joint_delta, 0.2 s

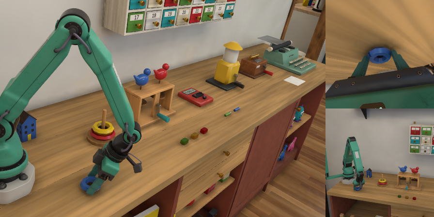R joints -3 28 126 54 0, 257 15 899, -47 -3 -88, 6 -100 0, 65. Camera 300 -848 1636, 14 88 -46, 98 -7 16

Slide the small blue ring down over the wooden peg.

R494491500508501490
